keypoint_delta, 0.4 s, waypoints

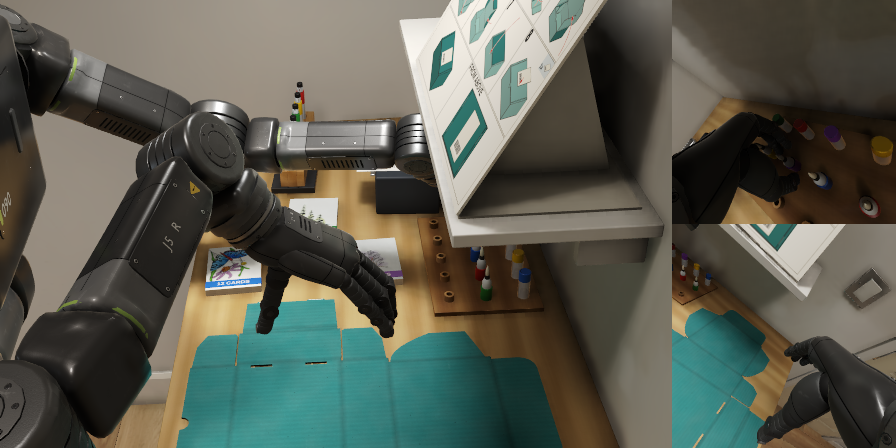R -39 546 680, 0 100 0, 100 0 9, 96, tips 15 -12 123, 21 106 124, 4 106 125, -13 107 122, -28 104 102. L 182 766 1177, 7 100 1, -61 5 -79, 33, tips 15 -22 124, 24 -71 125, 6 -71 125, -10 -40 66, -21 -39 60. Base. Camera 807, -3 54 84, 100 5 0

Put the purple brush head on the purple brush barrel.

R500500500t500500500 L510512500484497502479502495t500500500i501500500m500500500l500500500 B500500500
